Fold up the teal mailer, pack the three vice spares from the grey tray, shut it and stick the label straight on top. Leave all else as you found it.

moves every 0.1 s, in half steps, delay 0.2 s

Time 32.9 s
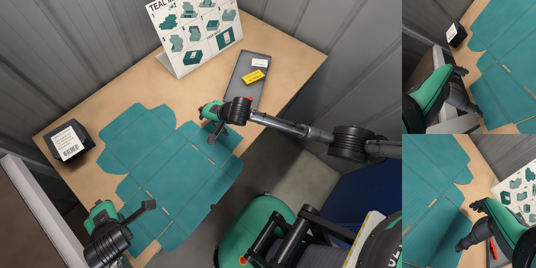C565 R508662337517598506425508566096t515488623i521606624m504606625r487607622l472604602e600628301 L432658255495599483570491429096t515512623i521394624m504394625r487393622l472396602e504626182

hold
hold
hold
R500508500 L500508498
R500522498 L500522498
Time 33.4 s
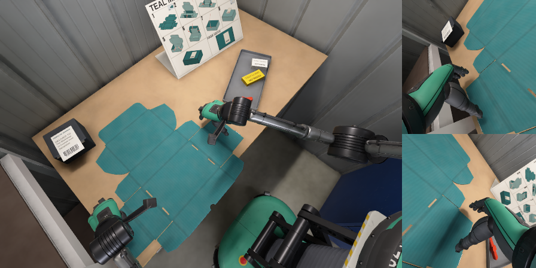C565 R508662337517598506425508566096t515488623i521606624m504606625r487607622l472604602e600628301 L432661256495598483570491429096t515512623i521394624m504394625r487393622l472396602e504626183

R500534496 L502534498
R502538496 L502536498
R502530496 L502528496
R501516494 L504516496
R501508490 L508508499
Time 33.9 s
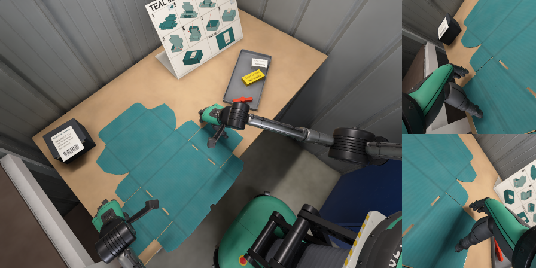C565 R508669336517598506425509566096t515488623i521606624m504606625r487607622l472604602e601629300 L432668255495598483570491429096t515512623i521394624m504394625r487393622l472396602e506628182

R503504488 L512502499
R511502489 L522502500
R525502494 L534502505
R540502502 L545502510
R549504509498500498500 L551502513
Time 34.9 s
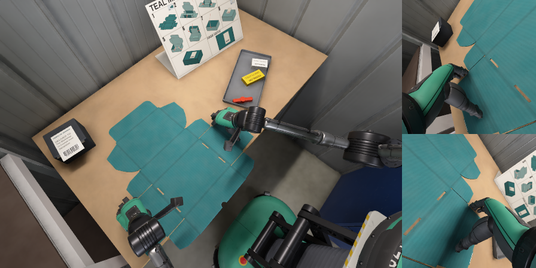C565 R523671336517598506425508566096t515488623i521606624m504608625r487607622l472604602e617631299 L449671258494598483570492429096t515512623i520394624m503393625r487393622l472396602e516633179

R543498512i500499500m500499500 L543508512i502501501
R527500509 L531508507m502502501
R512498505500500500500 L516506501498502496500m502503501
hold
Lm502504501
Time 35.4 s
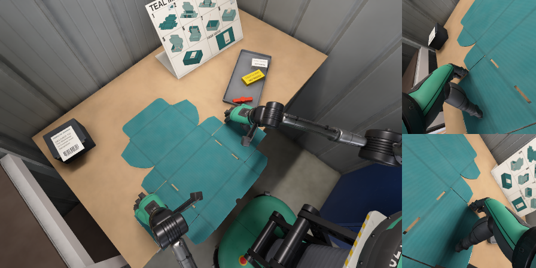C565 R533671339517598506425509566096t515488623i521605624m504606625r487607622l472604602e625631300 L459671261493598484570493429096t515512623i521394624m503392625r487393622l472396602e520634178

L502508500
R494478501498502500500t500505501i500490501m500494500r500494500l500496502 L502496500m502504501
R485440507494506497500t500511501i500484501m500489500r500489500l500492504 L502472498m502504501
R471428513488514497500t500512501i500485501m500488500r500488500l500493504 L519462510504506498500
R454446520482522496500t500513500i500487500m500488500r500488500l500495502 L552472529512516501500i500498499m499499500
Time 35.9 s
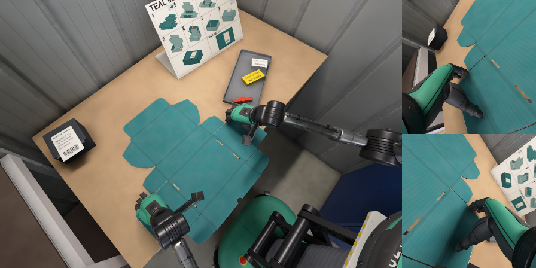C565 R533668339517598505426510567094t515491624i521598625m504602625r488603622l472602604e623630301 L460670261494598483569492428096t515512623i522396625m505395626r487393622l472396602e520634178

R444468523478526494500t500512500i500494500m500488500r500488500l501494503 L580488542518524502500i499498499m499498499
R439474524478528494500t500511500i500495500m500489500r500488500l501492503 L588492544520526502500
R439478524478528494500t500505500i500496500m500495500r500495500l500489502 L588492546522526502500m499499500
R441478525478528494500t500504500i500497500m500496500r500497500l500493501 L588492546522526502500
R441480525478528494500t500506500i500496500m500498500l500496500e423444529 L588492546522526502500
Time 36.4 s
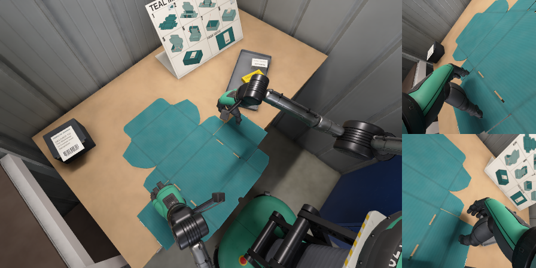C565 R520656344520597483443525578057t515511624i521583625m504583625r488583622l473590609e598625305 L477664270491600498556503417096t515512623i521398625m505394625r487393622l472396602e527636174

R442480523478528494500t500501500i500499500e432430538 L588492544522526502500
R458484520484522497500t500505500i500497500m500498500r500499500e449440529 L582496542522524502500
R479490510492512499500t500499500i500501500m500499500e477470512 L575504539520522502500
L556514529514516499500
Rm500501500 L529524513506508499500
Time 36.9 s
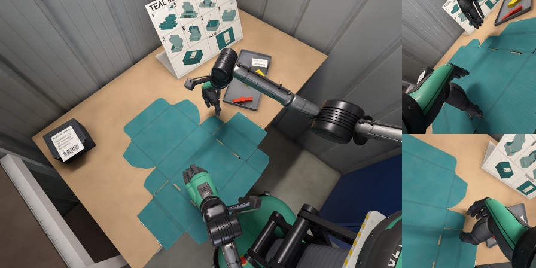C565 R506651349518590461463543582048t515516624i521578625m504580625r488581622l473583609e583611312 L500663283491598520535522409096t515512623i521398625m504394626r487393622l472396602e534637171

L508528505
Rt500499500 L498530500
L498524500
hold
hold
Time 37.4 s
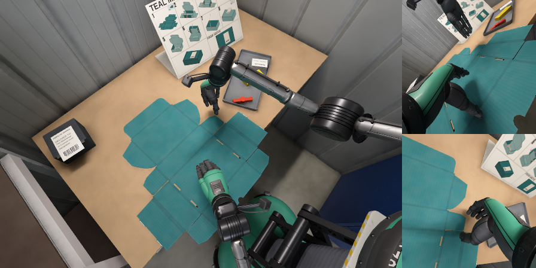C565 R506651349518590461463543583051t515514624i521580625m504580625r488581622l473583609e583611312 L505669286492597525530526408096t515513623i521398625m504394626r487393622l472396602e536637170

hold
hold
R498524504e505496509
R495548508e505496509
R495558512
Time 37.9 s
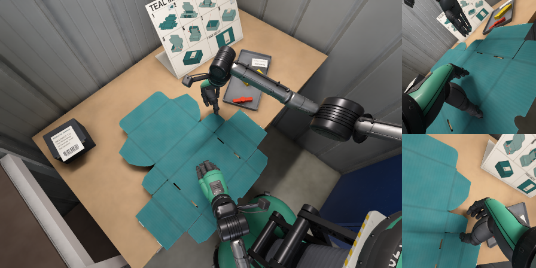C565 R506651349518591461463542583052t515513624i521580625m504580625r488581622l473583609e583611313 L505670286493597524530525408096t515513623i521398625m504394626r487393622l472396602e536637170

R495556510 Lt500499500
R498548502
R503538492
R508522481
R513508473
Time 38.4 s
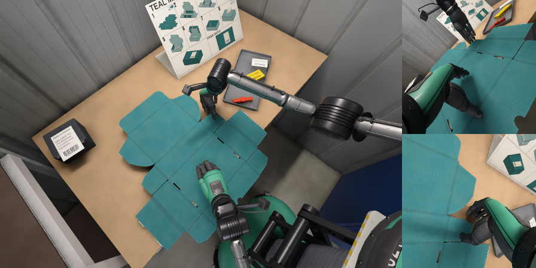C565 R505665351518590461463543583052t515513624i521580625m504580625r488581622l473583609e582611312 L505670286493597524530525408096t515513623i521398625m504394626r487393622l472396602e536637170

R515502469500498500500
R515500471 L500502500500500500500
R510496483500496500500 L497506506488500497500
R505494494500492500500 L497510512475500492500
R502494500498490500500 L496510518469500489500
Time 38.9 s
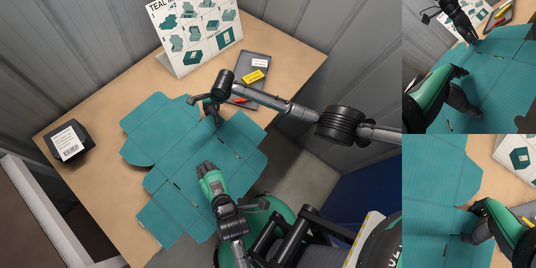C565 R508667344518591462462542582052t515513624i521580625m504580625r488581622l473583609e588617310 L505670286493597523530524408096t515512623i521398625m504394626r487393622l472396602e535638172

R500490500500488500500 L497510516469500489500t500497501e466496559
R501476494506480505500 L499508508478500494500t500496501e470494537
R501462488513472509500i500498500e526514500 L500506502t501495501
R500462476517468512500 Lt500500501m500497500
R495468465517468516500i500497500 Lt500502500m501497500
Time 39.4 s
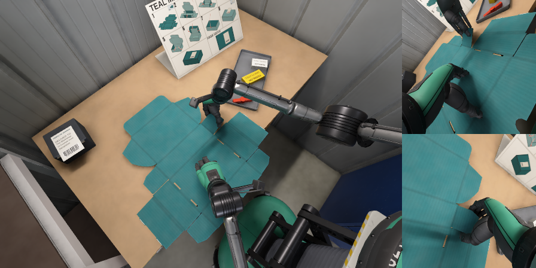C565 R509664343521592467450539577053t515513624i521582625m504580625r488581622l473583609e591618310 L505671289499600501531501405096t515511623i521398625m504396625r487393622l472396602e529637183

R490480455516472518500 Lm501497500
R485492446516476518500i500497500
R479506442513482513500
R477518442509490511500
R477532448507496509500 Lm501497501
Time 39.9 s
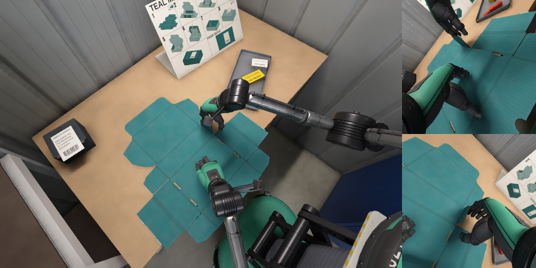C565 R506658333514598488428518566052t515513624i521580625m504580625r488581622l473583609e599624308 L505672288499600502531502405096t515512623i521398625m504395625r487393622l472396602e529637183

R480542456505500507500 Lm501496501
R483550466502506504500
R488548479500508502500t500497500i501503500m500502500r500502500l500502500 Lm501496500
R500506504500502500500t500492500i501510500m500508500r500508500l500507499
R513462529500494498500t500487500i501518500m500513500r500513500l500511497
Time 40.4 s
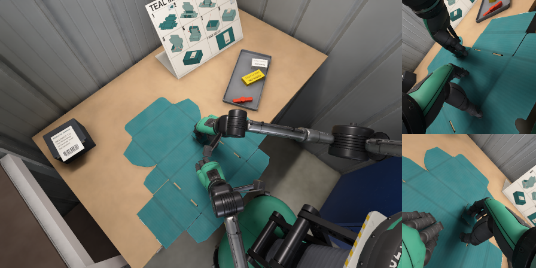C565 R501668321508599493427511567051t515513624i521579625m504581625r488581622l473583609e599628301 L505671288499600502531502405096t515512623i521398625m504394626r487393622l472396602e529637183

R527446551500488498500t500484500i501522499m500516500r500515500l500513496
R541450554500484500500t500483499i500521497m500517500r500516500l500513494 L498502500t500498501i500501500m500501500r500503500l500502501
R555466539503482506500t500488498i500510498m500512499r500509500l500509495 L494468499494498495500t500492501i500506500m500508500r500508500l500506503
R562478520507480513500i499502500m500507500r500507499 L484432501494492495500t500488501i500508500m499512500r500512500l500508504e468492521
R563490492512478521500 L458430500493482493500t500487501i500507499m500511500r500512500e449484527
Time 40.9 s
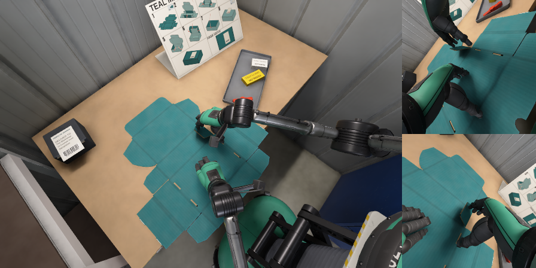C565 R507659330508600495421509561096t515491624i522607624m504602626r488602622l472601604e608626308 L505671288500600501531501405096t515511623i521401626m505394625r488395622l472397603e528637184

R553498467514478525500r500503500 L436456496489474489500i500508499m500512500r500512500l501505502e454482536
R523504442510482519500 L424476497487470489500i500510500m500512500r500512500l501508503e460482538
R495510427505486513500 L424484499487468489500t500497498i500510500m500512500r500505500l500512503e450476536
R481512420503486510500 L420488499487468489500t500492499i500504500m500505500r500505500e452474536
R480514418503486510500 L418488498487468489500t500501500m500501500e464476539
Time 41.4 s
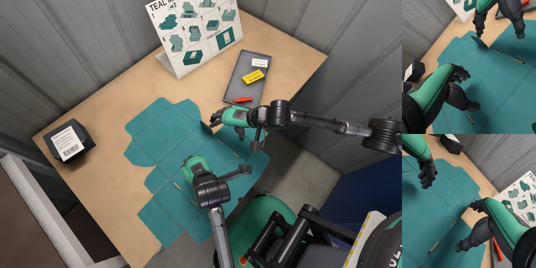C565 R518657323490599505411489545096t515488623i521606624m504607626r487607622l472604602e628628305 L491658288508599493550490414066t515496625i521415626m504415625r488415622l473409608e516632192

R482512418503486510500 L422488499489468489500t500487499i500508499m500505499r500503500e464472539
R482512418503486510500 L426486499489468489500t500498500i500502500m500502500e453464532
R481512420503486510500 L424486497487468489500t500496500e453460534
R483514426503486510500 L422488497487470489500e460460538
R487520445503490508500 L424488499489470491500e456452536
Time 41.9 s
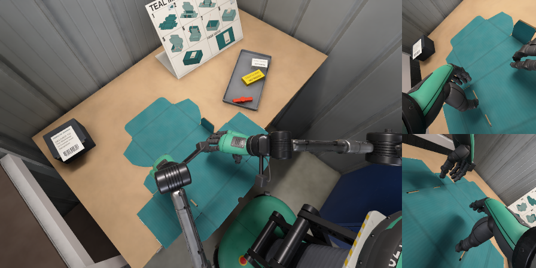C565 R513660303481598506408480534096t515488623i521606624m504607626r487607622l472604602e628631298 L473655288521597487569476432049t515486624i521423625m504421625r488419622l472417610e507626200

R493528467502494504500 L422488499489468491500e456446536
R497528486 L422488497487468491500e460440540
R500526496 L428488497489470491500e462436541
R500524500 L454492500492482495500e474456524
R500522500
